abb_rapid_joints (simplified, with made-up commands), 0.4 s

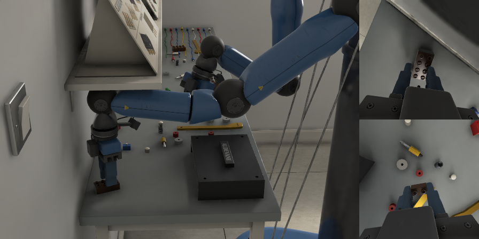R joints -9 -13 139 0 -103 -29, 395 -165 857, 38 6 -92, 58 -80 18, 30. L joints -10 44 53 0 -98 25, 671 111 819, 0 0 -100, 26 -97 0, 31. Torso joints 606. Base. Camera 726 1242 1505, -19 -89 -42, -98 22 -1
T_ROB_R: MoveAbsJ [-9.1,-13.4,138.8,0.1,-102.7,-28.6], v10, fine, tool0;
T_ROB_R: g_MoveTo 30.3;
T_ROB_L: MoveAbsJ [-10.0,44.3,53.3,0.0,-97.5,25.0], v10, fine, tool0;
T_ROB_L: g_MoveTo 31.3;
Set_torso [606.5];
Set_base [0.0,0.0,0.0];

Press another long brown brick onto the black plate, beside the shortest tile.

T_ROB_R: g_MoveTo 20.6;
T_ROB_L: MoveAbsJ [-10.6,44.4,52.2,-0.6,-95.1,21.9], v30, fine, tool0;
Set_base [0.0,0.1,0.0];
